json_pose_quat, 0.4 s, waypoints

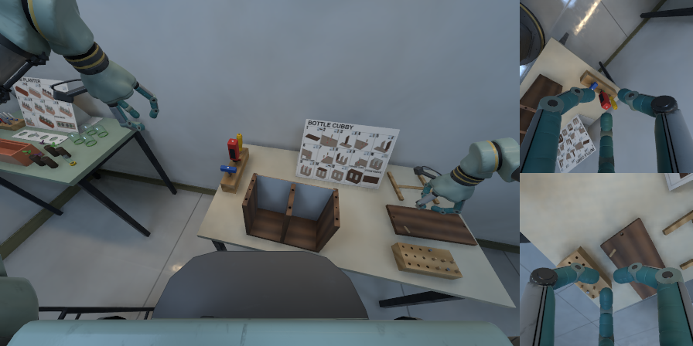R 414 -579 198, -1 -2 -100, 26 -97 2, 22, tips 0 -19 132, 17 9 133, -17 10 133. L 528 321 471, 31 0 -95, 46 88 15, 36, tips 0 26 147, 23 -13 147, -23 -13 147. Base. Head 0 49. Camera 104 -1 729, 66 0 -75, 0 -100 0
{"right": {"position": [0.414, -0.579, 0.198], "rotation": [0.012, 0.991, 0.130, -0.005], "gripper": 0.022, "thumb": [0.000, -0.019, 0.132], "index": [0.017, 0.009, 0.133], "middle": [-0.017, 0.010, 0.133]}, "left": {"position": [0.528, 0.321, 0.471], "rotation": [0.150, 0.246, 0.957, 0.039], "gripper": 0.036, "thumb": [0.000, 0.026, 0.147], "index": [0.023, -0.013, 0.147], "middle": [-0.023, -0.013, 0.147]}, "base": [0.000, 0.000, 0.000], "head": [0.001, 0.851]}

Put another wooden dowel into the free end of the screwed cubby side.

{"right": {"position": [0.407, -0.618, 0.056], "rotation": [0.000, 0.995, 0.103, -0.003], "index": [0.016, 0.010, 0.133], "middle": [-0.017, 0.009, 0.133]}, "left": {"gripper": 0.037, "thumb": [0.000, 0.027, 0.147], "middle": [-0.022, -0.013, 0.147]}}
